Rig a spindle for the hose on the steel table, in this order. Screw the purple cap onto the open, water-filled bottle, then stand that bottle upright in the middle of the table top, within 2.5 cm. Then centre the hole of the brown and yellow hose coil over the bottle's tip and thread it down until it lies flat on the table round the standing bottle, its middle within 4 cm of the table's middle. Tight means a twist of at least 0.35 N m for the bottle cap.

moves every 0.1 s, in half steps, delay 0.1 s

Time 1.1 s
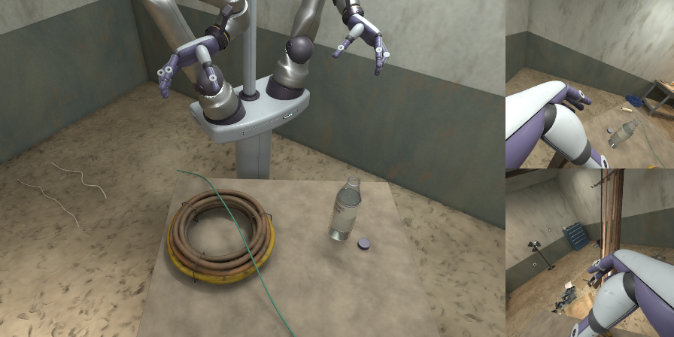C545 R462616434504549413400499495106t516488636i528615637m505616638r482616634 L577625485459553425410493544106t517512636i528385637m505384638r482384634

hold
R503502496500498500500t500506501i499494501m500494500r501494500 L500500498
R506506491500494502500t500511501i499489501m500488500r501488500 L501502496
R509514484499488506500t500511501i499487500m500488500r501488500 L500502492
R515522474500480508500t500512500i499490500m500488500r501489500 L499502485502500500500
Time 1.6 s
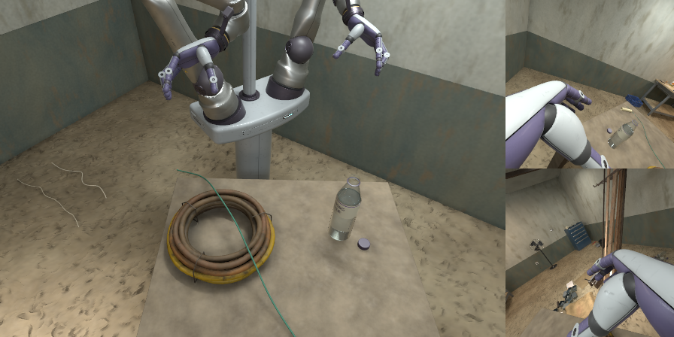C545 R464617432507548413400497491091t517498637i527604638m506605638r483605634 L577625484459553425410493544106t517512636i528385637m506384638r482384634

R521528465500472510500t500511500i499490500m500488500r501489500 L498506479504498501500
R526532460500468512500t500511500i499489500m500488500r501489500 L497508473
R529534457500466512500t500511500i499490500m500488500r501489500 L496508467502498498500
R529534457499466514500t500510500i499490500m500488500r501488500 L496510460502496498500
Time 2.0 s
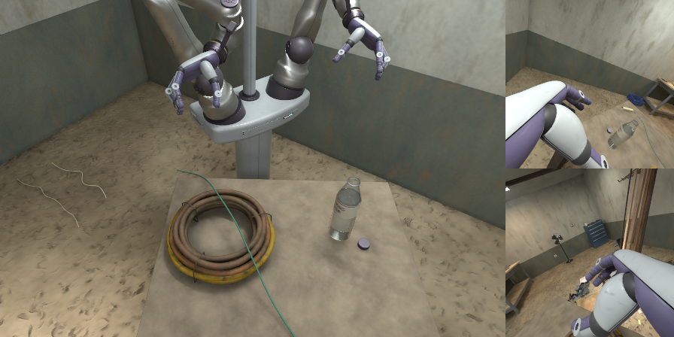C545 R470624423522550416406489469064t517511637i526591638m505591638r485592634 L577627478460554426410492543106t517512636i528385637m505384638r482384634

R527534458499466514500t500509500i500496500m500495500r500495500 L494514456502496498500
R529532459500466512500t500502500i500495500m500496500r500495500 L495518454502496498500
R527532458500466512500t500502500i500496500m500498500 L493520454500496498500
R527532458502464513500i500497500 L493522452500496498500
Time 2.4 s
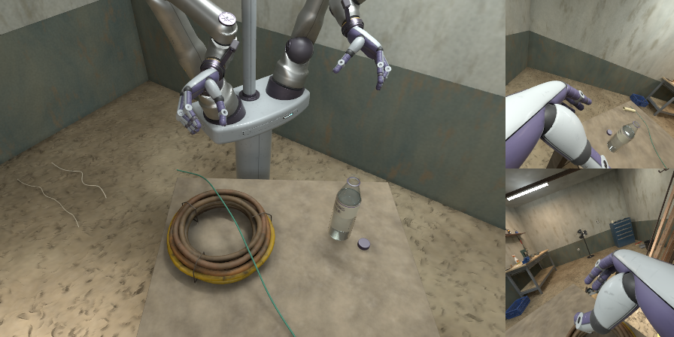C545 R476630416535552422416480449051t517518637i526585638m505584638r485585634 L576630470462556426409492540106t517512636i528385637m506384638r482384634

R529530459502464513500t500511498i500494499m500496499 L493524452500496500500
R529528459501466515500t500502500i500498500m500499500 L493524452498496500500
R528528461501466515500i500500499m500501500 L495526454
R526526460502466513500i500502500m500502500 L495528454496498499500
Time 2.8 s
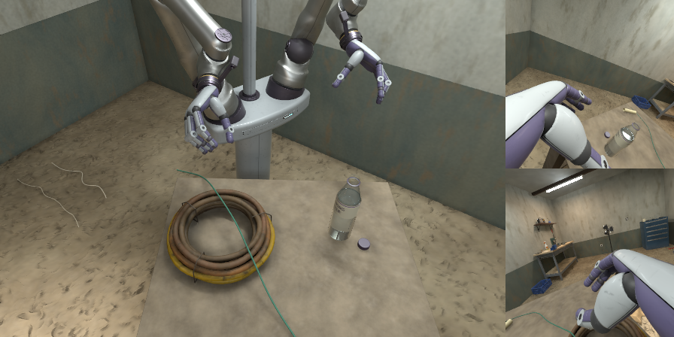C545 R483638406550558435437473427043t517522637i525581638m505582638r485584634 L574636458464556425408493538106t517512636i528385637m505384638r482384634

R526526460502466513500m500501500 L495532454496498499500
R526526460501468515500 L495530454496498499500
R528524461503468515500 L497530455494500501500
R529524459506468513500 L497532455494500501500
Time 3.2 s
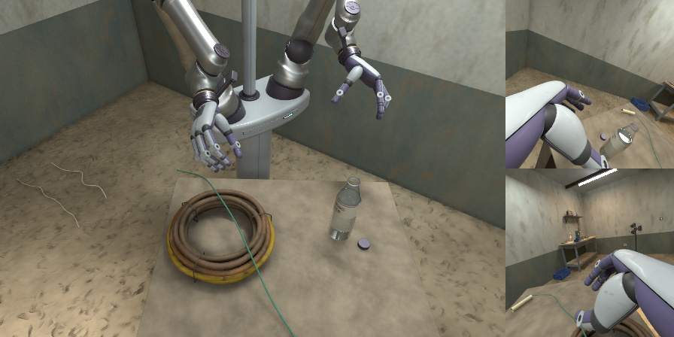C545 R490644398558565450461469414046t516520637i525583638m505583638r485584634 L573643448465553423408494538106t517512636i528385637m506384638r482384634

R529524459506466513500 L497532455
R529524457505466515500 L496532456494498499500
R529524457505468515500 L498534459494500501500
R533524456507470516500 L496536456494500501500
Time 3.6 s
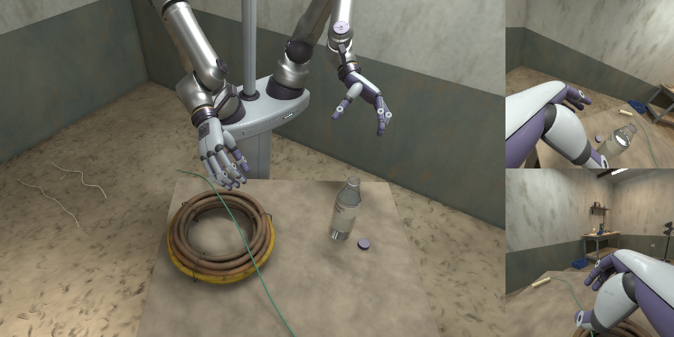C545 R497649390560573469487470405046t516520637i525583638m506583638r485584634 L572650438464550421408495539106t517512636i528385637m506384638r482384634

R539522459506472520500 L500536457494500501500
R540518461506474522500 L498534457492500500500
R545516466506474524500 L500536457492500500500
R551514471506474524500 L498538459492500500500
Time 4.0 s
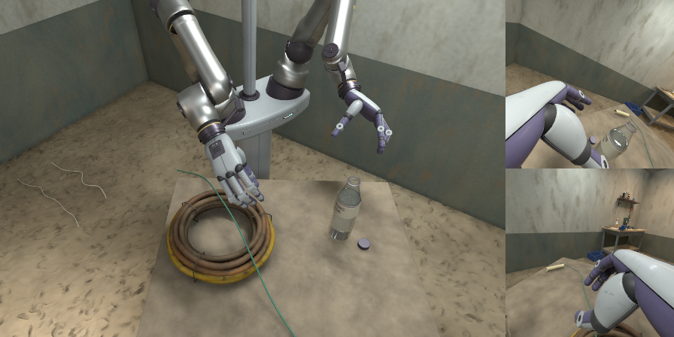C545 R505654382552584485512475404046t516520637i525583638m505583638r485584634 L572658429463546419408497540106t517512636i528385637m506384638r482384634

R554510476505476525500 L500538461492500500500
R555508480505480527500 L498538461491502502500
R559508481502480531500 L498538459491502502500
R560508483502480531500 L499536463492502500500
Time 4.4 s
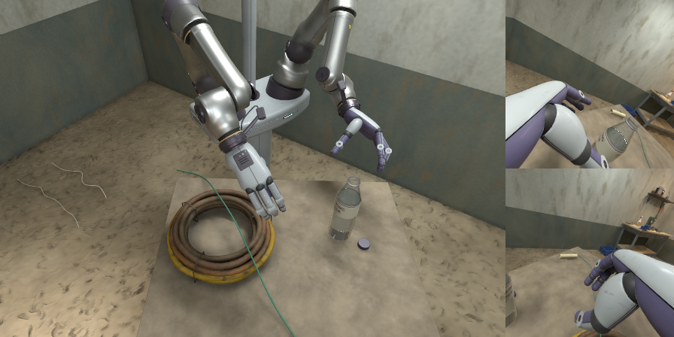C545 R516656379538592495530483406046t516520637i525583638m505583638r485584634 L572665421462542417409498541106t517512636i528385637m506384638r482384634

R564510484502482531500 L500534467492502500500
R565512489500484531500 L502530472491500502500
R563514490500488531500 L501524476494500501500
R557514491500490529500 L500520482496502501500
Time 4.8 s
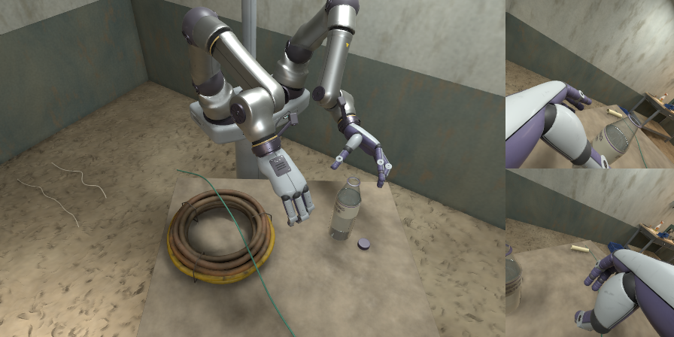C545 R530660376512599500546494411046t516520637i525583638m506583638r485584634 L572673413461536415409500542106t517512636i528385637m506384638r482384634

R544510494500492520500 L500514488
R529508498499494514500 L502510492498500500500
R516504499 L499504496
R506502499500500502500 L500502498498500500500
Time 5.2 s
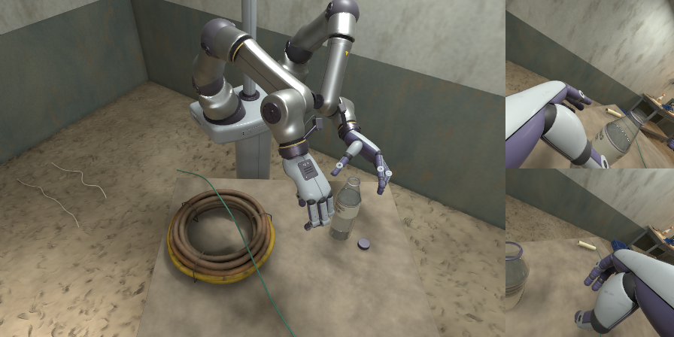C545 R536662375500600500550500413046t516520637i525583638m505583638r485584634 L572675412460535415410500543106t517512636i528385637m506384638r482384634

hold
R500500500 L500500500
Lm500501500r500501500
L497502493t500494501i499506501m500506500r501506500
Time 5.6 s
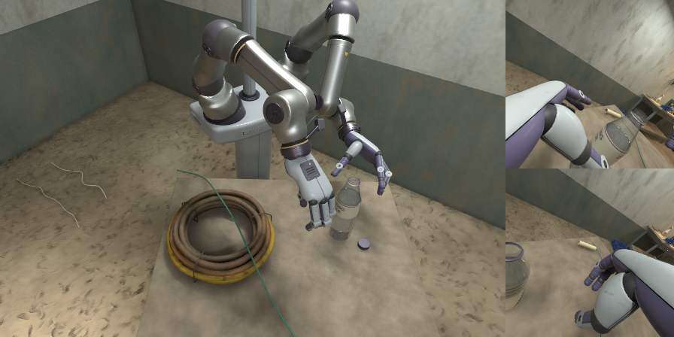C545 R537662375500600500550500413046t516520637i525583638m505583638r485584634 L572675411460534415410500543106t517512636i528385637m505384638r482384634

L491504486t500489501i499511501m500512500r501512500
L483510472t500488501i499513500m500512500r501512500
L477514461t500488500i499511500m500512500r501512500
L474516454t500489500i499510500m500512500r501512500
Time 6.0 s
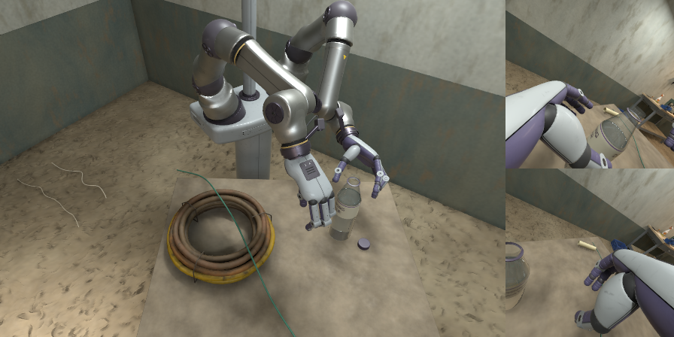C545 R537661375500600500550500413046t516520637i525583638m505583638r485584634 L568677406460534415410500543084t517499637i527399638m506398638r484398634

L476516456t500489500i499512500m500512500r501512500
L480518459t500488500i499511500m500512500r501512500
L482516460t500490500i499510500m500512500r501512500
L484512466t500503500i499512500m500512500r501512500
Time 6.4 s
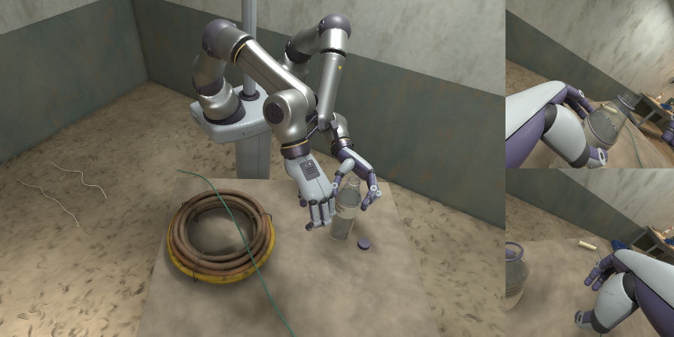C545 R537661375500600500550500413046t516520637i525583638m506583638r485584634 L564680396460534415410500543059t517487637i526412638m506412638r485413634

L488510477t499501500i500501500m500500499r500504500
L493510486t499484498i500505499m500501499
Lt500467495i500508498m500502499
Lt501463492i499516497m500508498r500503499
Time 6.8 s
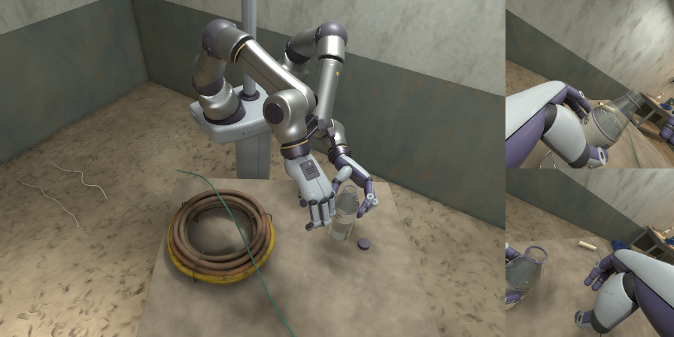C545 R537661375500600500550500413046t516520637i525583638m506583638r485584634 L562681393460534415410500543057t518487637i526414638m505413638r485417634

Lt500468493i499518497m500510498r501507498
L500502500t500466492i498523496m500514497r501508498
Lm500514497
hold
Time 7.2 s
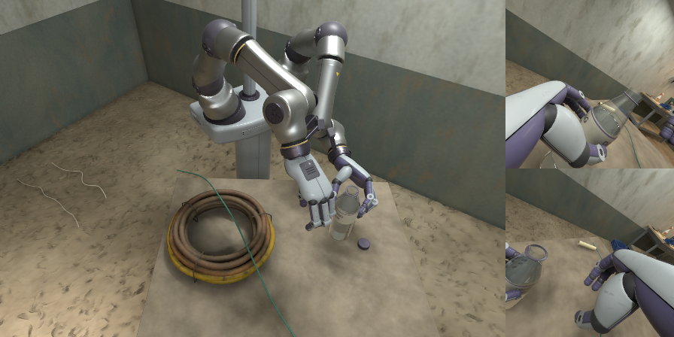C545 R537661375500600500550500413046t516520637i525583638m505583638r485584634 L562681393460534415410500543053t518484637i526415638m505415638r485418633

Li499520496m500512497
hold
hold
L500492502
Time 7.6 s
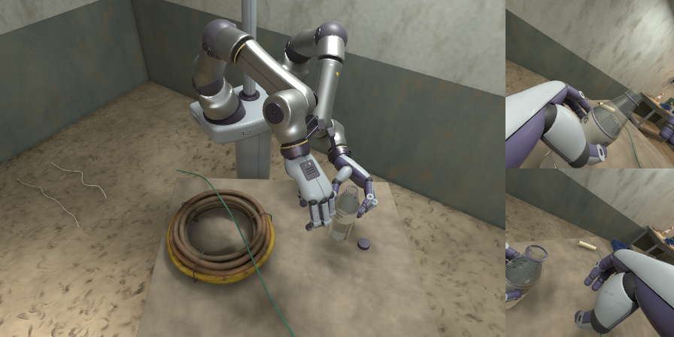C545 R537661375500600500550500413046t516520637i525583638m505583638r485584634 L562681393460534415410500543053t518484637i526415638m505415638r485418633

L498478502
L496452501
R502498500 L495428503
R506492501 L490414510500502500500
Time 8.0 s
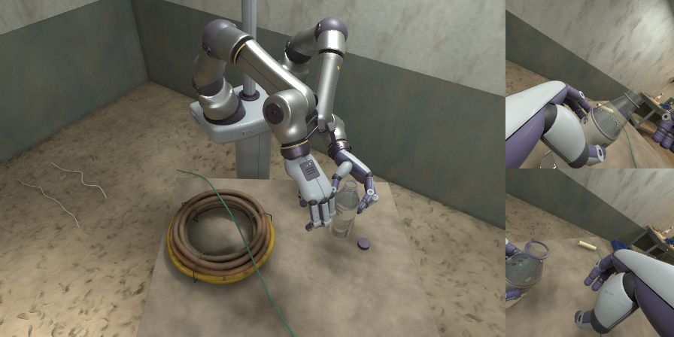C545 R537661375500600500550500413046t516520637i525583638m506583638r485584634 L561673394460534415410500543053t516485637i526415638m506415638r485418633

R510486500 L482414517500504500500
R520476502502504498500 L468432526500510500500
R532472502505506497500 L454456536500518500500
R544476505 L438474547500524500500
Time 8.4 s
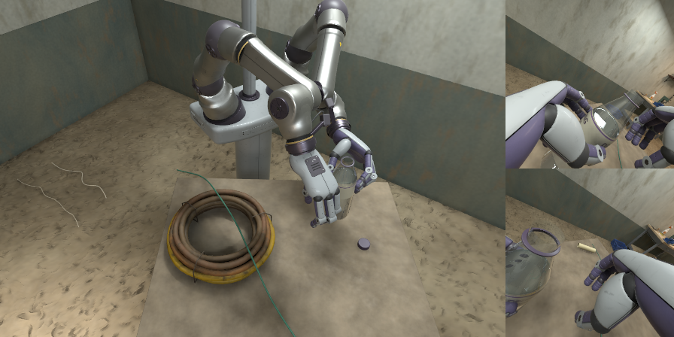C545 R541657375502600502548501412046t516520637i525583638m506583638r485584634 L554659399454534418413500549053t516485637i526415638m506415638r485418633

R551488508502504498500 L430488555500528500500
R553510509 L425496559500530500500
R555530509 L423498560500532502500
R551550510 L421498560500532502500
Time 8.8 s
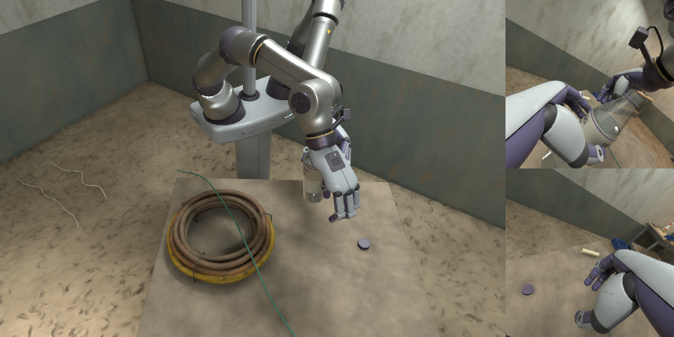C545 R552658377502600503546502411046t516520637i525583638m506583638r485584634 L538658412437535430426500567053t516485637i526415638m506415638r485418633

R549562512498500502500 L425502559498530500500
R545572509 L433514552498528500500
R543574509498498502500 L445530542500522500500
R539572510498496502500 L460550529500514500500
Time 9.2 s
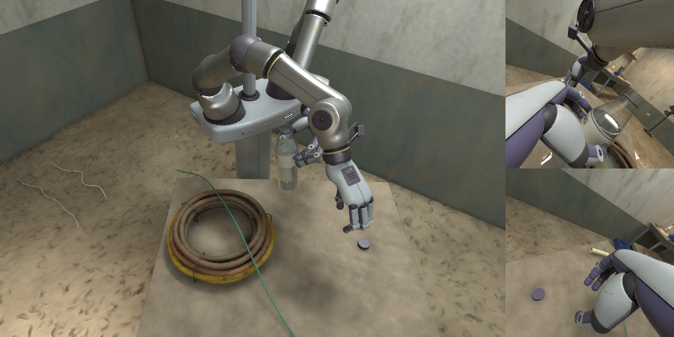C545 R562673379501600502547501412046t516520637i525583638m506583638r485584634 L523661424425535444440500580053t516485637i526415638m506415638r485418633

R539572510 L474568519500508502500
R539574510498498500500 L486576511
R535570509498496500500 L493568505500502500500
R529558508 L498552502
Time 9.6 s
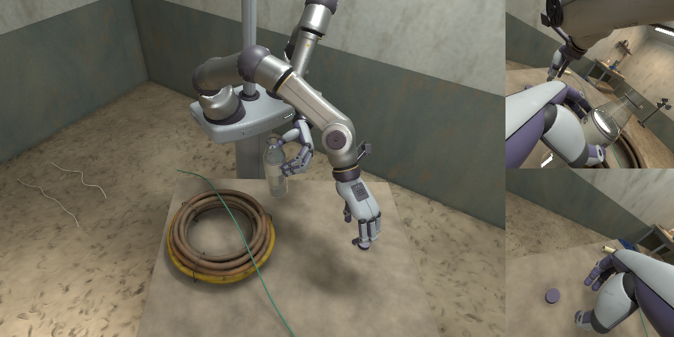C545 R571688382500600501549501413046t516520637i525583638m505583638r485584634 L518676427423534447443500582053t516485637i526415638m506415638r485418633

R523546507498498500500 L500536502
R517532505 L500522502
R510520502 L500510500t504465492r500506499
R504510501 L500506500
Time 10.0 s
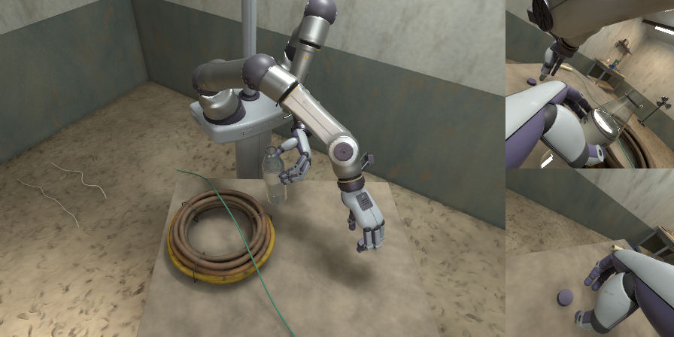C545 R575696383500600500550500413046t516520637i525583638m505583638r485584634 L518681427423534446443500582053t517485637i526415638m506415638r485418633

R502504500
hold
hold
L500498500500500500500
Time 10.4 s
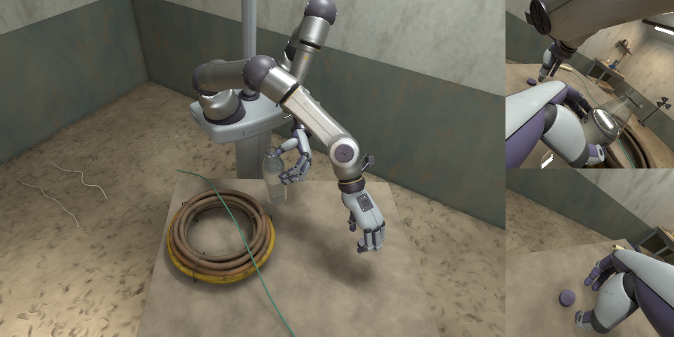C545 R575697383500600500550500413046t516520637i525583638m505583638r485584634 L518681427423534446443501582053t517485637i526415638m506415638r485418633

hold
hold
hold
hold
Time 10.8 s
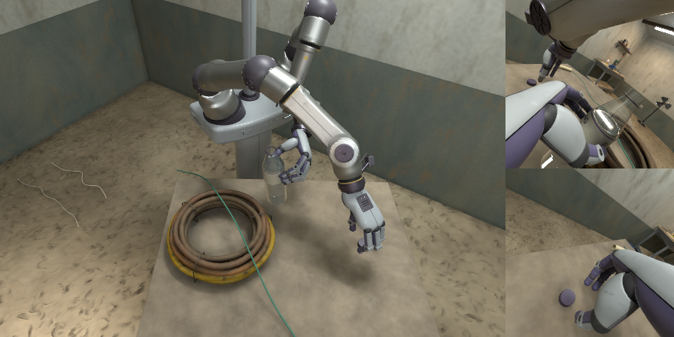C545 R575697383500600500550500413046t516520637i525583638m505583638r485584634 L518681427423534446443501582053t517485637i526415638m505415638r485418633

hold
hold
hold
R502502500 Lt501467492i499518496m500511497r500505500
R510510502 L500500500t500484498i499509499m500505499r500502500
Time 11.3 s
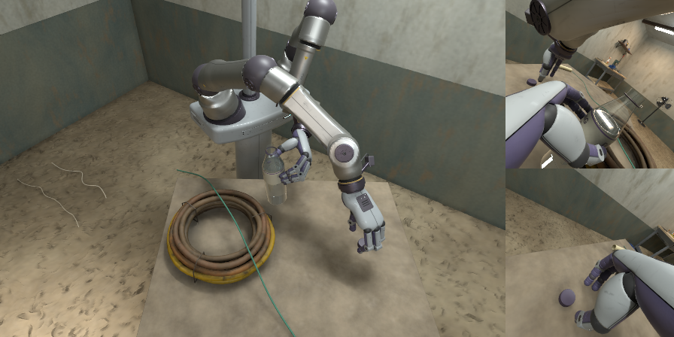C545 R575697383500600500550500413046t516520637i525583638m505583638r485584634 L518681427423534446443501582053t517485637i526415638m505415638r485418633

R519522506 Lt501500500i500499500m500499500r500500499
R525536507 Lt500501500r500499500
R526544505 Lt500501500i500498500m500498500r500498500
R518538504 Lt500501500i500498500m500498500r500498500
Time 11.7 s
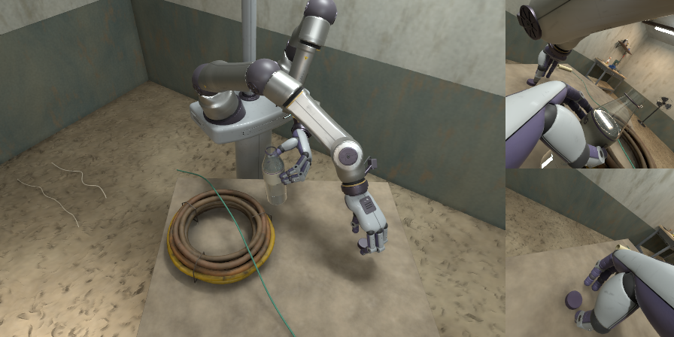C545 R578701384500600500550500413046t516520637i525583638m505583638r485584634 L518681427423534446443501582058t517488637i526413638m505413638r485417633

R506528501 Lt500501500i500497500m500497500r500497500
R500514500 Lt500506500i501492500m500491500r499490500
Lt500509500i501490500m500489500r499487500
R500500500 Lt500506500i501493500m500492500
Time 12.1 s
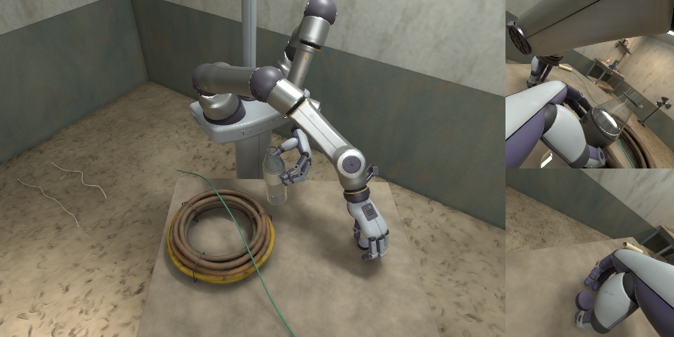C545 R581707384500600500550500413046t516520637i525583638m506583638r485584634 L518681427423534446443501582064t517490637i526409638m506409638r485412634

Lt500502500m500498500
hold
Rt500503500i500497500m500497500r500496500 Lt500499500
R500506500t500506499i500498500m500499500
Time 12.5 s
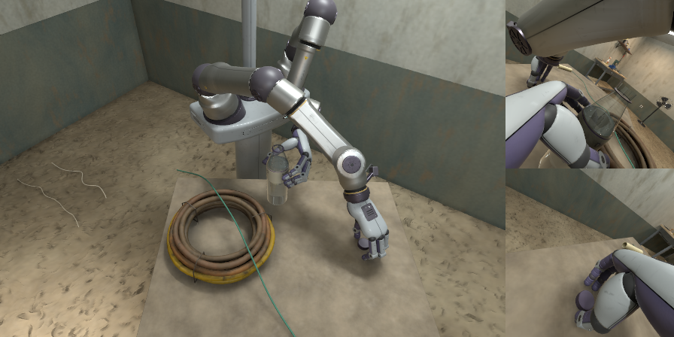C545 R581707384500600500550500413046t516520637i525582638m505583638r485584634 L518681427423534446443501582077t517496637i527402638m505402638r484402633

R500510500t501514497i499493499m500496499
R500500500t501518496i499491498m500495499
Rt501512498i499493499
Rt500507499i500494499m500496500r500494500
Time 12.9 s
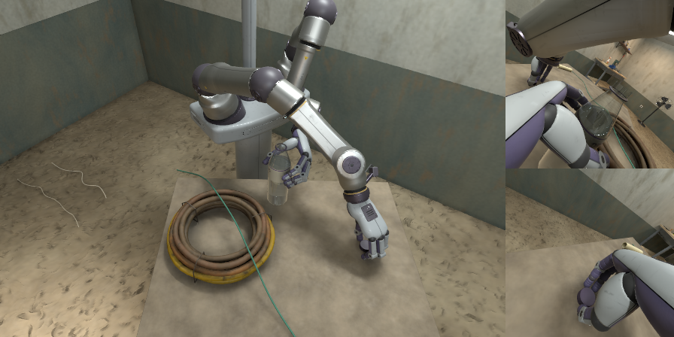C545 R581707384500600500550500413028t517533635i525577637m506578637r486580634 L518681427423534446443501582076t517495637i527402638m505402638r484402633

Rt501506499i499493499
Rt501507499m500497500r501494500
Rt501508499i499493499
Rt501507499i500494499r500498500
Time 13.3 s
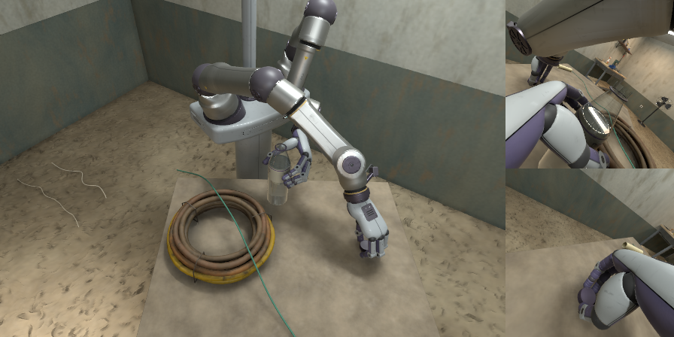C545 R581707384500600500550500413027t517533636i525576637m506576637r486574634 L518681427423534446443501582076t517495637i527402638m506402638r484402633

Rt501499500i500499500m500500501
R500498500t500495501i500501501m500501501r500499500
Ri500501500m500501500
hold
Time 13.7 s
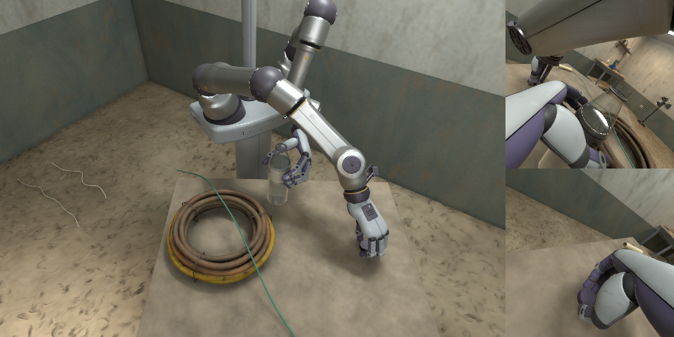C545 R581707384500600500550500413030t517530636i525576638m506576638r486572634 L518681427423534446443501582076t517495637i527402638m505402638r484402633

Rt500497500i500499500m500499500r500505500
Rt500495500i500502500m500502500r499508500
hold
hold
